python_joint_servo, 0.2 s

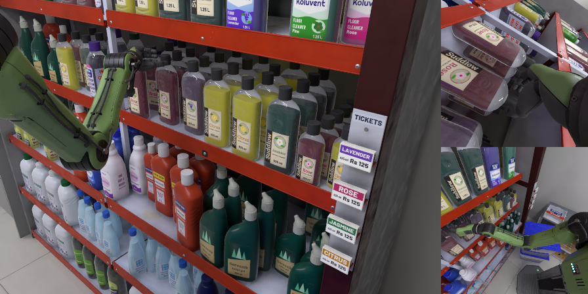R joints 30 6 94 -40 -81, 729 -250 225, 75 -65 -13, 65 76 0, 45, tips 15 18 124, 21 76 125, 4 78 125, -12 78 122. Torso joints 930. Base. Camera -434 -622 534, 88 13 -46, 14 -99 0
arm.servo_j([0.521, 0.100, 1.641, -0.703, -1.406])
arm.gripper.move(0.045)
arm.move_thumb(0.015, 0.018, 0.124)
arm.move_index(0.021, 0.076, 0.125)
arm.move_middle(0.004, 0.078, 0.125)
arm.move_ring(-0.012, 0.078, 0.122)
torso.move(0.930)
base.move(0.000, 0.000, 0.000)

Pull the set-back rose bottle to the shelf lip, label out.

arm.servo_j([0.564, 0.117, 1.564, -0.671, -1.393])
arm.gripper.move(0.047)
arm.move_thumb(0.015, 0.016, 0.125)
arm.move_index(0.021, 0.078, 0.126)
arm.move_middle(0.004, 0.077, 0.125)
